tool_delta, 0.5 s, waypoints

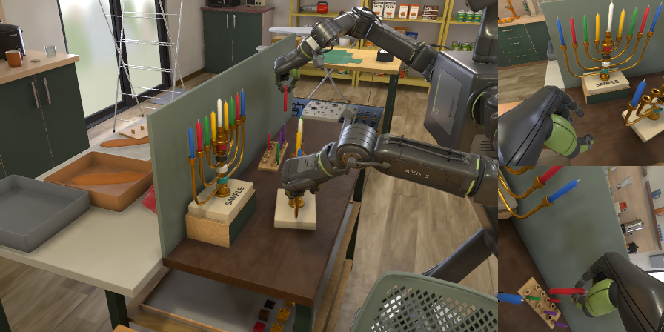R 119 392 1344, 3 91 41, -100 0 7, 1, tips 15 35 124, 16 57 125, 7 45 63, -10 43 56, -22 42 51. L 120 471 832, 12 86 49, 97 0 -23, 20, tips 15 -23 124, 15 -71 126, 7 -43 74, -10 -40 66, -22 -39 60. Base. Camera 1542, 0 45 89, 100 0 0

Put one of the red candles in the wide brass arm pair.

R562461422500500500499t501510497i502490496m500500500r500501500l501499501 L500500500500500500499t500500500i500500499m500500500r500500500l500500500
